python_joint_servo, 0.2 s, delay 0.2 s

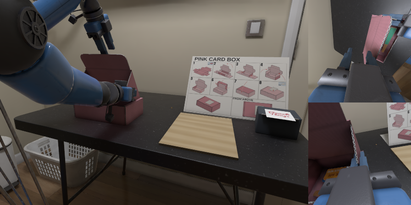R joints -20 -19 91 -112 -20 117, 497 -142 114, 99 2 -17, 2 -100 0, 6. L joints -40 14 116 -21 -104 -59, 495 -33 284, 53 1 -85, -85 -1 -53, 44. Torso joints 717. Base. Camera -118 -476 259, 90 35 -26, 36 -93 1
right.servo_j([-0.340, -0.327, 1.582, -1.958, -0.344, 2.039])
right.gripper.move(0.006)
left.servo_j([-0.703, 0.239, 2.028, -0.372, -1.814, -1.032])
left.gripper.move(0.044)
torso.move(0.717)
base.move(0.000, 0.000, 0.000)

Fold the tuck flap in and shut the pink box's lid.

right.servo_j([-0.340, -0.324, 1.579, -1.948, -0.348, 2.031])
right.gripper.move(0.000)
left.servo_j([-0.723, 0.257, 1.998, -0.375, -1.806, -1.011])
base.move(0.000, 0.000, 0.001)
